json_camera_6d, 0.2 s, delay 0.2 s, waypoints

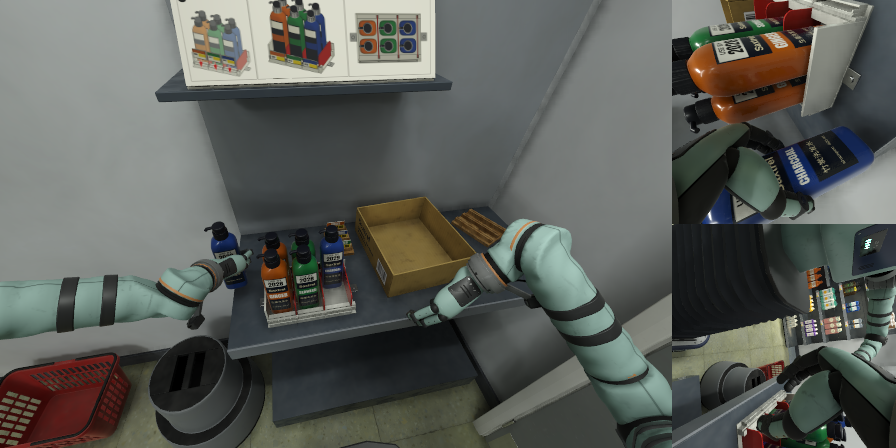R 167 158 481, -28 42 86, -80 39 -45, 40, tips 13 13 105, 18 66 105, 4 66 105. L -259 92 632, -47 -3 88, -84 31 -43, 51, tips 14 -9 105, 17 -71 105, 3 -73 105. Base. Head -11 38. Camera 1437, 1 -75 -67
{"right": {"position": [0.167, 0.158, 0.481], "rotation": [0.529, 0.817, -0.228, -0.801, 0.393, -0.451], "gripper": 0.040, "thumb": [0.013, 0.013, 0.105], "index": [0.018, 0.066, 0.105], "middle": [0.004, 0.066, 0.105]}, "left": {"position": [-0.259, 0.092, 0.632], "rotation": [0.261, 0.949, 0.175, -0.845, 0.312, -0.434], "gripper": 0.051, "thumb": [0.014, -0.009, 0.105], "index": [0.017, -0.071, 0.105], "middle": [0.003, -0.073, 0.105]}, "base": [0.000, 0.000, 0.000], "head": [-0.196, 0.660]}

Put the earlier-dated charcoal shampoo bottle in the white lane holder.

{"right": {"position": [0.168, 0.158, 0.481], "rotation": [0.531, 0.818, -0.222, -0.800, 0.397, -0.449], "gripper": 0.040, "thumb": [0.013, 0.013, 0.105], "index": [0.018, 0.066, 0.105], "middle": [0.004, 0.066, 0.105]}, "left": {"position": [-0.249, 0.131, 0.590], "rotation": [0.288, 0.939, 0.186, -0.854, 0.340, -0.394], "gripper": 0.036, "thumb": [0.017, -0.050, 0.092], "index": [0.017, -0.041, 0.098], "middle": [0.003, -0.055, 0.101]}, "base": [0.000, -0.001, -0.001], "head": [-0.195, 0.660]}
